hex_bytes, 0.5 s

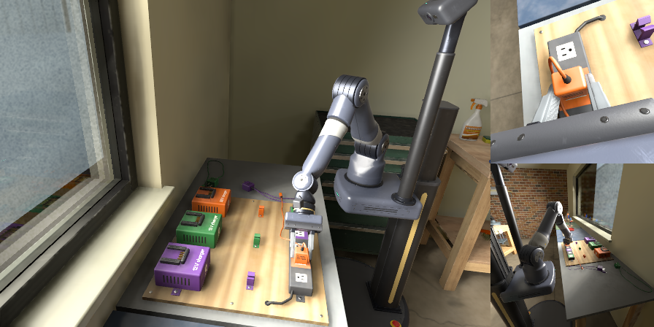R 194 629 742, -9 71 -70, -99 0 13, 39. Base. Camera 693, 2 41 91, 100 -4 0

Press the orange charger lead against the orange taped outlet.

8038067FC7F58067F96A8800800800
